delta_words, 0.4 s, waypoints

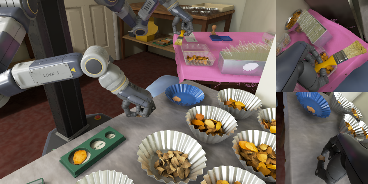R -1 392 499, 0 100 0, 99 0 10, 5, tips 18 32 106, 18 60 108, 7 44 64, -10 42 58, -21 41 52. L 212 252 952, 1 100 2, -94 0 33, 4, tips 17 -33 106, 18 -58 108, 6 -45 62, -10 -43 56, -22 -42 51. Base. Camera 405, -1 51 86, 100 2 0

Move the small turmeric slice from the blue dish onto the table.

R left 3 down 17 near 2 ccw 1 open 1t500499500i500501500m500500500r499500501l501500500 L left 31 down 25 near 87 tipaway 3 cw 6 tipright 1 close 4t501493497i501507496m500501501r500500500l501501501 B500500500
